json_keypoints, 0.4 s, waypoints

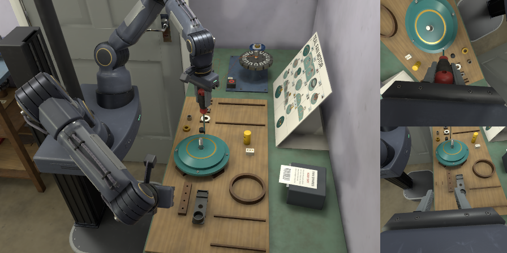R 389 -419 212, 1 71 -71, 100 -2 0, 50. L 456 -12 208, 0 0 -100, -82 57 0, 31. Base. Camera 605 -986 958, -15 74 -66, 99 15 -6
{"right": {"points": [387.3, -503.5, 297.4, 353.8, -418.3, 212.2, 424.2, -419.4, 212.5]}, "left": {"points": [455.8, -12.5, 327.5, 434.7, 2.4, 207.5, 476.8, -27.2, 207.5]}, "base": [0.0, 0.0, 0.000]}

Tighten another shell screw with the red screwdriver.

{"right": {"points": [387.3, -503.4, 297.4, 353.6, -418.2, 212.3, 424.0, -419.2, 212.5]}, "left": {"points": [452.9, -13.4, 327.5, 443.0, -16.3, 207.5, 462.1, -10.6, 207.4]}, "base": [0.0, -0.2, 0.000]}
